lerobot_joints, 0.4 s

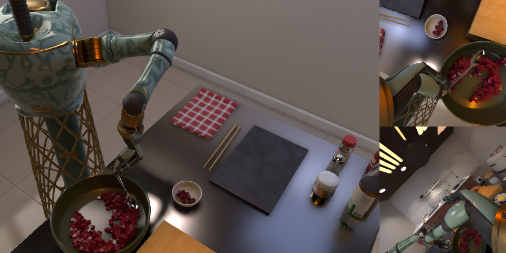R joints 141 83 55 129 12 -15 6, 348 -95 381, -14 98 12, 99 13 6, 81, tips 13 -10 103, 18 89 104, 3 90 105. L joints 136 57 37 106 116 62 -35, 406 214 120, 32 -70 -64, 24 -60 76, 0, tips 14 -33 103, 19 -42 105, 2 -41 105. Torso joints 740. Camera 1052 253 891, -70 16 -69, 19 98 4
{"right_j1.pos": 141.2, "right_j2.pos": 82.8, "right_j3.pos": 54.8, "right_j4.pos": 128.7, "right_j5.pos": 11.9, "right_j6.pos": -15.5, "right_j7.pos": 5.9, "right_grip.pos": 100, "right_thumb_x.pos": 12.6, "right_thumb_y.pos": -10.3, "right_thumb_z.pos": 103.3, "right_index_x.pos": 17.8, "right_index_y.pos": 89.0, "right_index_z.pos": 104.3, "right_middle_x.pos": 3.4, "right_middle_y.pos": 89.6, "right_middle_z.pos": 105.3, "left_j1.pos": 136.1, "left_j2.pos": 57.5, "left_j3.pos": 37.3, "left_j4.pos": 106.0, "left_j5.pos": 116.0, "left_j6.pos": 61.9, "left_j7.pos": -34.5, "left_grip.pos": 0, "left_thumb_x.pos": 14.0, "left_thumb_y.pos": -33.5, "left_thumb_z.pos": 103.4, "left_index_x.pos": 18.8, "left_index_y.pos": -42.3, "left_index_z.pos": 105.0, "left_middle_x.pos": 1.8, "left_middle_y.pos": -40.7, "left_middle_z.pos": 104.9, "t1.pos": 739.6}

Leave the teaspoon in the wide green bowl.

{"right_j1.pos": 141.4, "right_j2.pos": 83.0, "right_j3.pos": 54.7, "right_j4.pos": 129.0, "right_j5.pos": 11.7, "right_j6.pos": -15.4, "right_j7.pos": 6.1, "right_grip.pos": 100, "right_thumb_x.pos": 12.6, "right_thumb_y.pos": -10.3, "right_thumb_z.pos": 103.3, "right_index_x.pos": 17.8, "right_index_y.pos": 89.0, "right_index_z.pos": 104.3, "right_middle_x.pos": 3.4, "right_middle_y.pos": 89.6, "right_middle_z.pos": 105.3, "left_j1.pos": 125.4, "left_j2.pos": 33.6, "left_j3.pos": 43.3, "left_j4.pos": 94.0, "left_j5.pos": 119.5, "left_j6.pos": 62.8, "left_j7.pos": -33.3, "left_grip.pos": 0, "left_thumb_x.pos": 16.0, "left_thumb_y.pos": -56.6, "left_thumb_z.pos": 91.7, "left_index_x.pos": 15.5, "left_index_y.pos": -26.4, "left_index_z.pos": 96.5, "left_middle_x.pos": 3.5, "left_middle_y.pos": -34.6, "left_middle_z.pos": 101.4, "t1.pos": 739.6}
